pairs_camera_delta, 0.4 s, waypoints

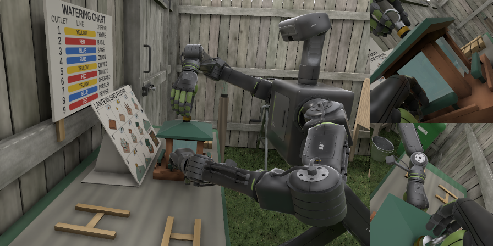R 11 -41 999, -6 97 24, -24 22 -94, 38, tips 15 20 125, 21 73 126, 4 73 125, -12 74 122, -28 75 109. L -4 162 948, -19 64 74, 21 77 -61, 25, tips 16 -19 107, 16 -75 107, 6 -43 74, -10 -40 66, -21 -39 60. Base. Camera 1271, 4 -96 -26

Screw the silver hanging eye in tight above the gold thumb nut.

R: position x=-1 y=+2 z=+1 rotation rx=+2.3 ry=-44.8 rz=-11.9 grip=-12 thumb thumb_x=+0 thumb_y=+7 thumb_z=+0 index index_x=+0 index_y=-6 index_z=+0 middle middle_x=+0 middle_y=-5 middle_z=+0 ring ring_x=+0 ring_y=-5 ring_z=+0 little little_x=+0 little_y=-5 little_z=+0 | L: position x=+0 y=+12 z=+2 rotation rx=-1.0 ry=+0.2 rz=-0.5 grip=-15 thumb thumb_x=+0 thumb_y=+0 thumb_z=+0 index index_x=+1 index_y=+9 index_z=+0 middle middle_x=+0 middle_y=+0 middle_z=+0 ring ring_x=+0 ring_y=+1 ring_z=+0 little little_x=+0 little_y=+0 little_z=+0 | base forward=+0 left=+0 turn_left=+0.0
